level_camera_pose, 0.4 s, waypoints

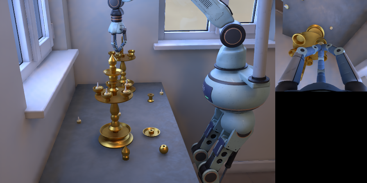R -111 378 1497, 0 100 0, -100 0 3, 2, tips 0 -9 146, 8 4 147, -8 5 147. Base. Camera 648, 0 39 92, 100 1 0
R472594624500600500400500503002t500500500i500500500m500500500 B500500500

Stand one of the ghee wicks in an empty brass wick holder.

R472595624498600501400498503000t500504498i494497497m506497497
